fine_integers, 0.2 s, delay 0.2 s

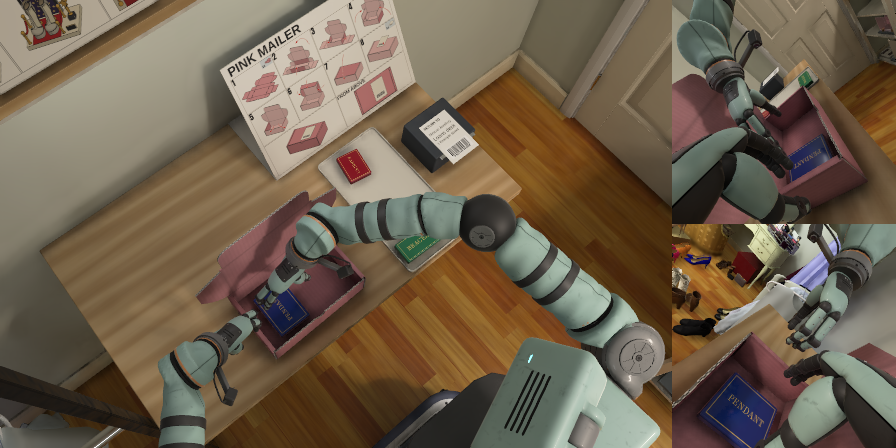R 553 108 965, 0 0 -100, 10 100 0, 81, tips 12 -10 103, 18 89 104, 3 89 105. L 527 222 977, 3 -10 -99, -29 95 -10, 32, tips 13 -17 105, 18 -61 106, 4 -61 105. Base. Camera 217 257 2222, 28 -23 -93, -64 -77 0
55318,10782,96527,1517,31333,-49,8060,1220,-1011,10327,1764,8868,10429,308,8908,10536,52721,22238,97662,-4613,30887,-1589,3183,1258,-1688,10471,1776,-6122,10556,374,-6140,10497,0,0,0

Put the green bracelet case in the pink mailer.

52859,1890,97436,7202,30605,-61,8006,1237,-943,10348,1753,8820,10450,312,8927,10534,52758,22182,97649,-4616,30888,-1569,3208,1265,-1663,10472,1775,-6129,10554,376,-6148,10493,-5,-2,2
